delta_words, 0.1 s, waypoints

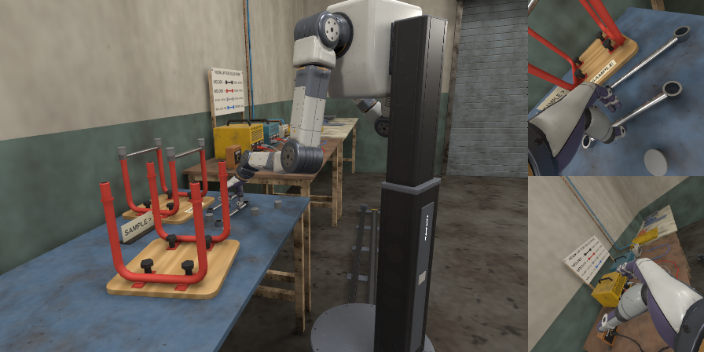R 176 -59 1630, -90 25 35, 34 -11 94, 96, tips 15 -12 123, 21 106 124, 4 106 125, -13 107 122, -28 104 102. L -146 440 1243, 0 100 0, 91 0 -41, 32, tips 15 -23 125, 23 -70 126, 6 -71 125, -10 -40 66, -22 -39 60. Base. Camera 1201, -1 25 97, 100 4 0

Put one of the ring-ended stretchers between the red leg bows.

R right 0 L down 21 tipaway 0 close 1t500500500i500500500m500501500r500500500l500500500 B500500500
